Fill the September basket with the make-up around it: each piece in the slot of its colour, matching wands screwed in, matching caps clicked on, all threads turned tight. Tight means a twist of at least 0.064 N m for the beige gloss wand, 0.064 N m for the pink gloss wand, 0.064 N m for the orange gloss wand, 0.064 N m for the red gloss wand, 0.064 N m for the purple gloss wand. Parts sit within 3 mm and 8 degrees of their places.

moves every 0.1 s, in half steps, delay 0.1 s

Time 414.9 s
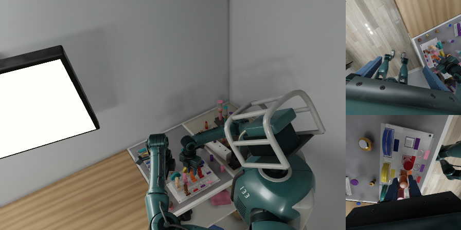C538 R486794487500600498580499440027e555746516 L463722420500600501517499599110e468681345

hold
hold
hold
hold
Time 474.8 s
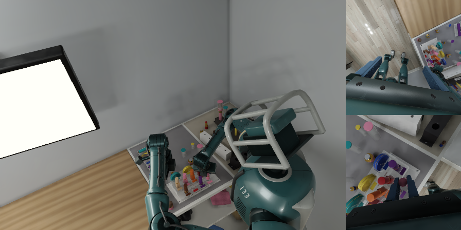C538 R506795487512589544596500473020e546733520 L463722420500600501517499599110e468681345

R500504500
R500512500501498502500
R499516498
R499518498
R500520500
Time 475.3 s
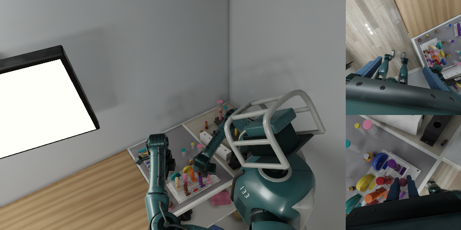C538 R506797487511589545597501474020e547735520 L463722420500600501517499599110e468681345

R500522500
R500518500
R500512500
hold
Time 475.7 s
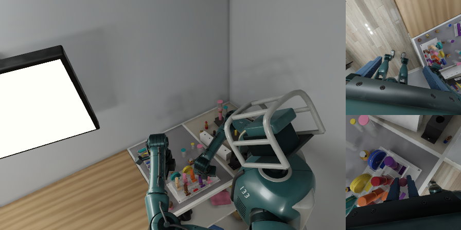C538 R506801487511589545597501474020e547736519 L463722420500600501517499599110e468681345

R500502500
hold
hold
R500502500500500500510
R500502500500500500507
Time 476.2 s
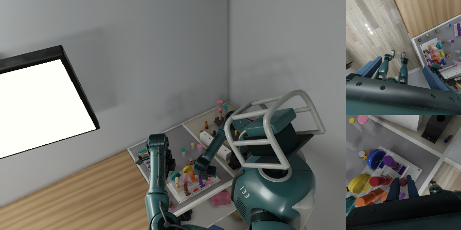C538 R506801487511589545597501474024e547736519 L463722419500600501517499599110e468681345

hold
hold
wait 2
R500470500
R500436500
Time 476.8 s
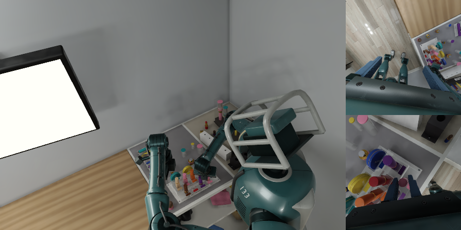C538 R506801487511589545597501474027e547735519 L463722420500600501517499599110e468681345

R499406504498498501500e503458516
R501392516498494499500e513444521
R509410550496478499500
R517438583492460500507
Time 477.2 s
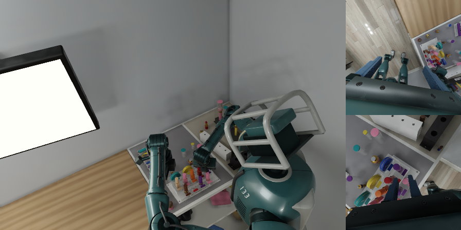C538 R506781490509589544598501478027e552724524 L463722419500600501517499599110e468680345

R524462608488448502500
R531470614485442500500
R538472616485438498500e653370466
R543472612487438498500
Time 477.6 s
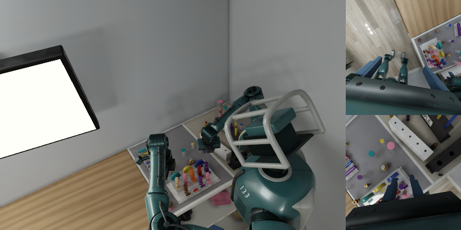C538 R513773512494593536599500516034e583697523 L464722420500600501517499599110e468680345

R547474605487440498500
R548474596489444497500e570428447
R552474589491444497500
R557474583494444494500
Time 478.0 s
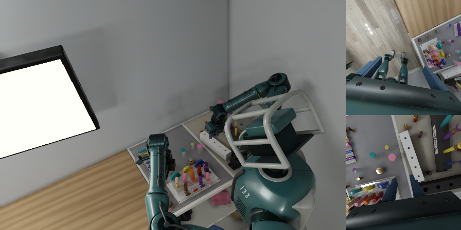C538 R523768533484596522584501555034e600681512 L464722419500600501517499599110e468681345

R562476581493444492500
R571476583493440490500
R580480584492438488500
R590486583494434487500
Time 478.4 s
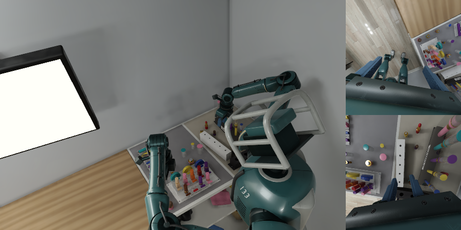C538 R536763548484598511559501581034e605680508 L463722419500600501517499599110e468681345

R597494579496434487500
R605500577500434485500
R606508572500436485500
R593534559500446487500
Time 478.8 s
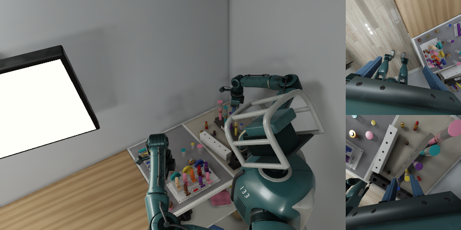C538 R559761567492600500511501599034e606686509 L463722420500600501517499599110e468681345

R577564548503456489500
R559594534504468493500
R543614525503476495500
R530626516503484495500
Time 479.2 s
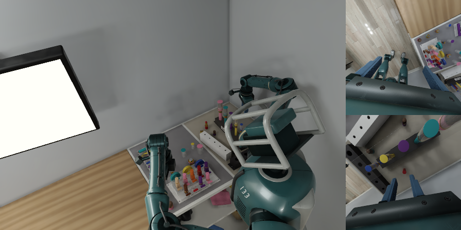C538 R575777576498600498482501598034e603695514 L463722419500600501517499599110e468681345

R520620511503490495500
R512596505503494497500
R505566503
R502534501
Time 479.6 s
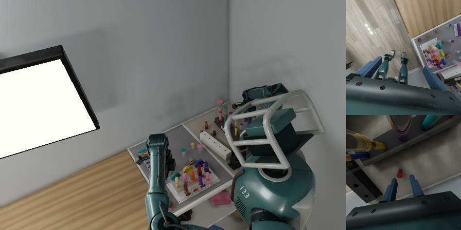C538 R579799578500600499475501597034e596703519 L463722420500600501517499599110e468681345

hold
hold
hold
hold
R506508486
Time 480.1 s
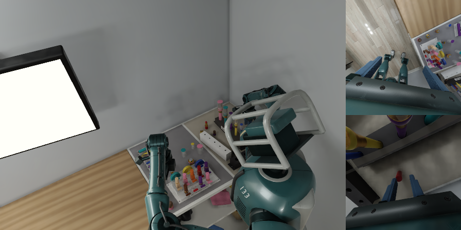C538 R579802578500600500475500597034e595704519 L463722419500600501517499599110e468681345

R511516476498500501497
R509528483
R502538493501500502497
R498534501
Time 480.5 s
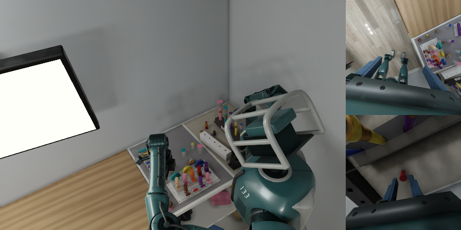C538 R580806574500600499475501597027e595705519 L464722419500600501517499599110e468681345

R501520502500500500497
R500508500
R500502500500500500497
R500500500
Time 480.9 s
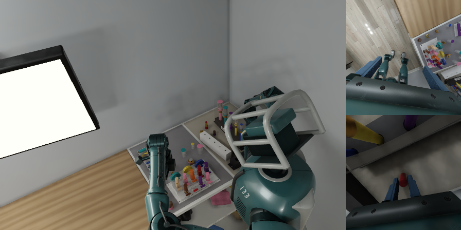C538 R580810574499600499475500597021e594706520 L463722420500600501517499599110e468681345

R500500500500500500497
hold
R500500500500500500497
R500482500
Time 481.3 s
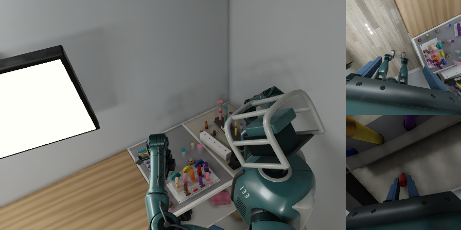C538 R580810574499600499475500597020e594706520 L463722420500600501517499599110e468681345

R499442498
R501406498
R502392499
R501392502
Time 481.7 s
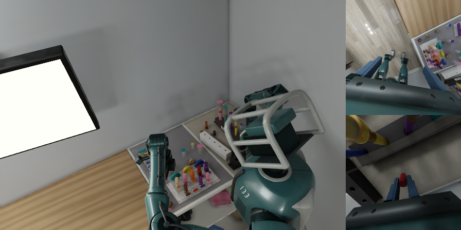C538 R580796574499600500475500597020e602698515 L464722419500600501517499599110e468681345

R500394500
R500394500
R500392500
R500394500
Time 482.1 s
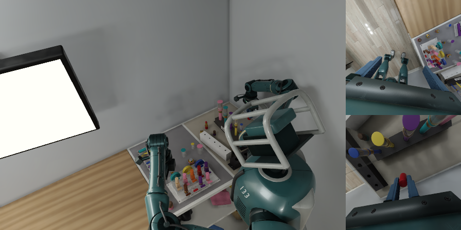C538 R580774575500600500475500597020e607689510 L463722419500600501517499599110e468681345

R500394500498498501500
R499414498
R499456498
R500490500
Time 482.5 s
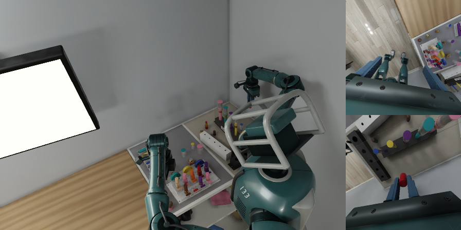C538 R580754574500600500474500597020e609684507 L463722419500600501517499599110e468681345

hold
hold
hold
hold
B497496508
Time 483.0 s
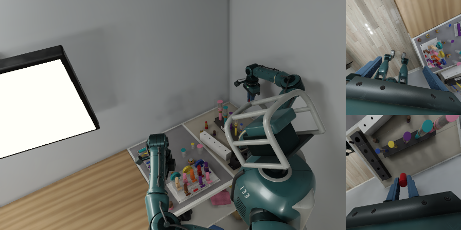C538 R580754574499600499474500597020e609684507 L463722419500600501517499599110e468681345

B492489522
B486481538
B481474551
B477469560
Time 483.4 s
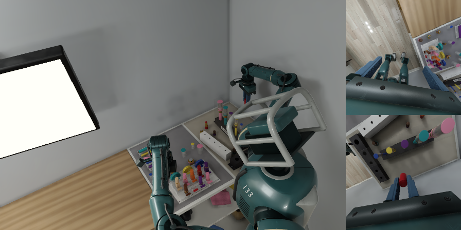C538 R573754578499600499469500595020e605684513 L465722417500600501511499599110e475681343

B475466565
B476467565
B478470559
B482475549
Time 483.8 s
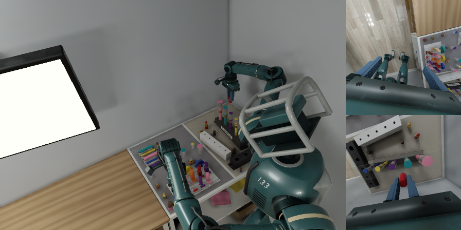C538 R548754590500600499450501587020e591684534 L476722410500600501491499600110e502681339

B486482536
B493490520
hold
hold
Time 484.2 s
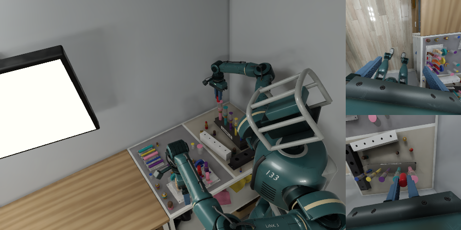C538 R535754594500600499442501582020e585684540 L480722408500600501482499598110e511681339

hold
hold
hold
hold
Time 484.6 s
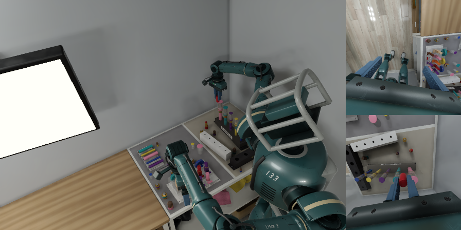C538 R535754594500600499442500582020e585684540 L480722408500600501482499598110e510681339

hold
R484510501501478498500
R466522500505454496500
R446544500508430493500
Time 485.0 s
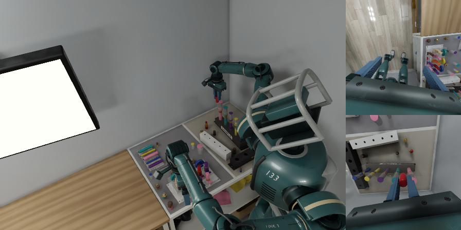C538 R533755594501600500434501575020e584685541 L480722408500600501482499598110e510681339

R434562501513414494500
R428576503513408496500
R432576504514414498500
R451566503510438499500
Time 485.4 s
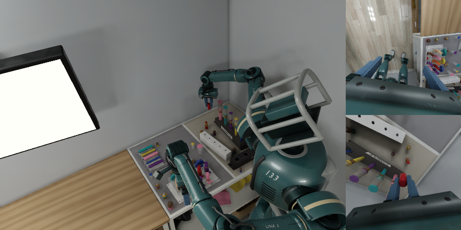C538 R518771595502599510401500516020e573693545 L480722408500600501482499598110e510681339

R473550500506466500500
R490526501502486499500
R498508501
hold
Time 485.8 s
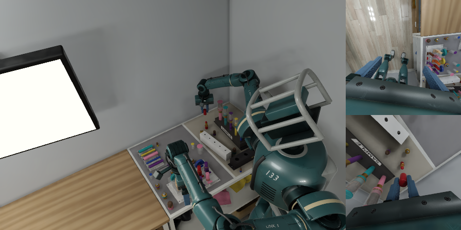C538 R514777595500599513400500500020e569695546 L480722408500600501482499598110e510681339

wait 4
R502500499
hold
hold
hold
R501516502501492502500
R503534503502482501500
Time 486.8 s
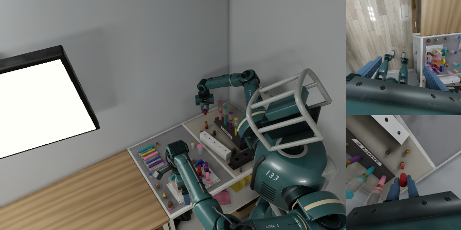C538 R514778595500599513400500499020e570695546 L480722408500600501482499598110e510681339

R504552505502472499500
R504560505500466500500
R504554505500472500500
R503540503500484500500
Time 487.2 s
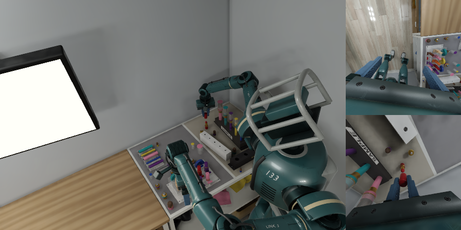C538 R515787596497599513402500482020e568698546 L480722408500600501482499598110e510681339

R502520501
R500506500
hold
hold
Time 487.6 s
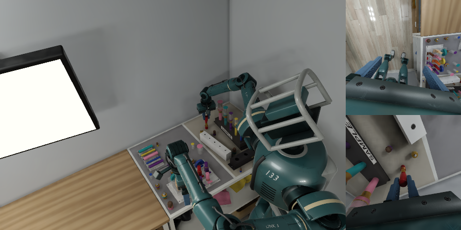C538 R515793596496599513403500475020e566700547 L480722408500600501482499598110e510681339

hold
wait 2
R502506499513500502500
R502512499524500503500
R499514498520500504500
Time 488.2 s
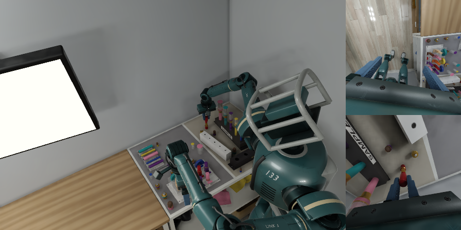C538 R516794596495598521403501475020e567698547 L480722408500600501482499598110e510681339

R500516500
R500516500
R500512500
R500506500
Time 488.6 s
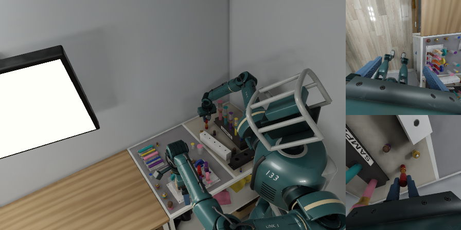C538 R515797596494597525403501475020e566698547 L480722408500600501482499598110e510681339

R501504502498500499500
R499504504491500497500
R498504507484500496500
R496502507482500495500
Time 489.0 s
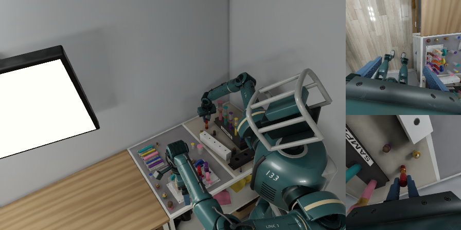C538 R515798597496598519403501475020e564700547 L480722408500600501482499598110e510681339

R497502505479500494500
R499504502477500492500
R499506502477500494500
hold
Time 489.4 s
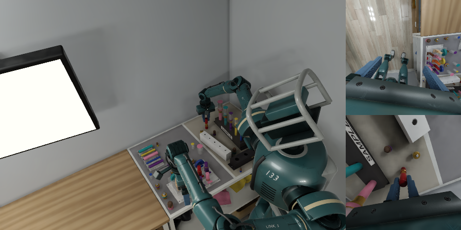C538 R515799597500600503403501475020e556705547 L480722408500600501482499598110e510681339

R500502500496498499500
hold
hold
R500512500502502499490
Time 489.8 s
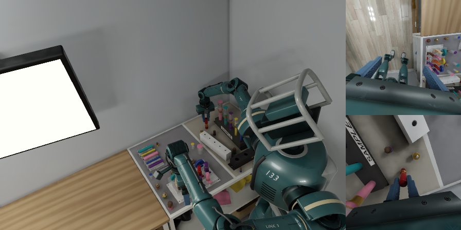C538 R515799597501600500403501474020e555706547 L480722408500600501482499598110e510681339

R500522500502502499490
R500522500500500500490
R501518502
R501516502
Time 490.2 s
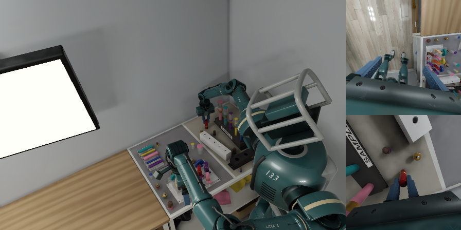C538 R515803597501600501403501474019e553707547 L480722408500600501482499598110e510681339

R500518500
R500524500
R500530500
R499530498
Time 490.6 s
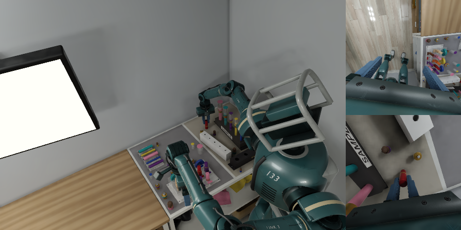C538 R515804598500600501403500475020e550708546 L480722407500600501482499598110e510680339

hold
hold
R499514498
R499502498
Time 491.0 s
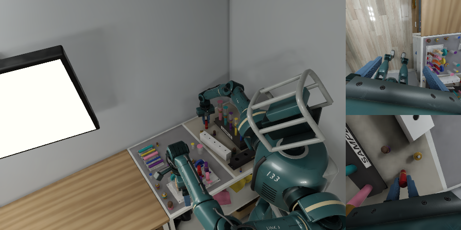C538 R515804598500600501403501475019e550708546 L480722407500600501482499598110e510681339

R501488498
R501474498
R499474498
hold
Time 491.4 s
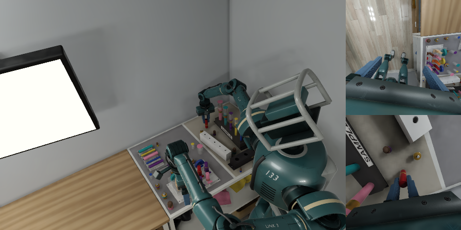C538 R515800597501600501403501474019e554706547 L480722408500600501482499598110e510681339

hold
hold
hold
R498476486500500500506
